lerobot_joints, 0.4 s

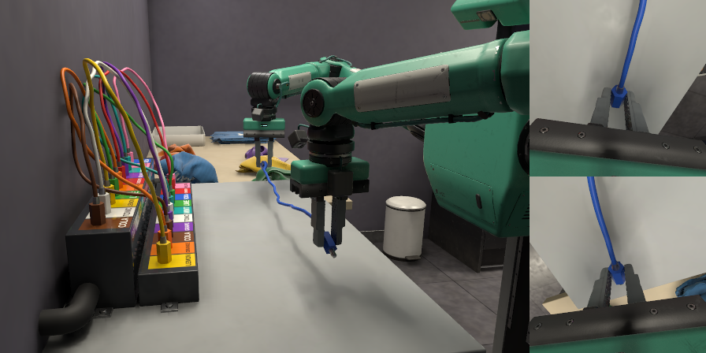R joints 124 60 -119 112 -75 86 -33, 520 -335 77, 0 -2 -100, 99 -17 0, 20. L joints 123 49 -117 115 -72 81 -22, 516 237 77, 0 1 -100, -99 -15 0, 19. Torso joints 521. Base. Camera 727 880 335, -16 -96 -23, -99 17 0
{"right_j1.pos": 124.2, "right_j2.pos": 60.5, "right_j3.pos": -119.1, "right_j4.pos": 112.5, "right_j5.pos": -75.2, "right_j6.pos": 85.9, "right_j7.pos": -32.9, "right_grip.pos": 18, "left_j1.pos": 122.7, "left_j2.pos": 48.8, "left_j3.pos": -117.3, "left_j4.pos": 114.5, "left_j5.pos": -71.9, "left_j6.pos": 80.6, "left_j7.pos": -22.4, "left_grip.pos": 18, "t1.pos": 521.2, "forward.pos": 0.0, "left.pos": 0.0, "turn_left.pos": 0.0}

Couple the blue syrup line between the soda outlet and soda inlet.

{"right_j1.pos": 121.9, "right_j2.pos": 70.5, "right_j3.pos": -113.7, "right_j4.pos": 106.8, "right_j5.pos": -65.6, "right_j6.pos": 74.0, "right_j7.pos": -35.1, "right_grip.pos": 0, "left_j1.pos": 119.6, "left_j2.pos": 55.9, "left_j3.pos": -113.0, "left_j4.pos": 113.7, "left_j5.pos": -68.1, "left_j6.pos": 62.8, "left_j7.pos": -17.2, "left_grip.pos": 0, "t1.pos": 520.1, "forward.pos": 0.0, "left.pos": 0.0, "turn_left.pos": 0.0}
